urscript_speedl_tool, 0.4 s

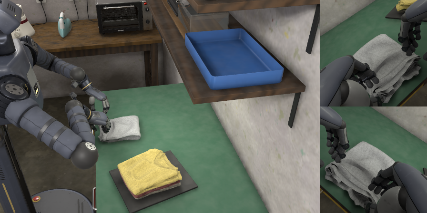R -309 974 1261, -11 97 23, 91 0 41, 21, tips 15 29 124, 21 65 125, 4 65 125, -12 66 122, -28 67 109. L -328 975 1383, -3 96 -26, -99 0 11, 21, tips 15 -29 124, 21 -65 125, 4 -65 125, -13 -65 122, -28 -67 109. Base. Camera 1856, -1 56 83, 100 2 0

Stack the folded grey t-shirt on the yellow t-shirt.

speedl(in_tool([-0.002, 0.041, -0.034, -0.08, -0.02, 0.02]), a=5) # right
rq_move(198) # right
set_thumb([0.000, 0.000, 0.000]) # right
set_index([0.000, 0.000, 0.000]) # right
set_middle([0.000, 0.000, 0.000]) # right
set_ring([0.000, 0.000, 0.000]) # right
set_little([0.000, 0.000, 0.000]) # right
speedl(in_tool([-0.002, -0.040, -0.035, 0.08, -0.03, -0.02]), a=5) # left
rq_move(198) # left
set_thumb([0.000, 0.000, 0.000]) # left
set_index([0.000, 0.000, 0.000]) # left
set_middle([0.000, 0.000, 0.000]) # left
set_ring([0.000, 0.000, 0.000]) # left
set_little([0.000, 0.000, 0.000]) # left
set_base([0.000, 0.000, 0.000])
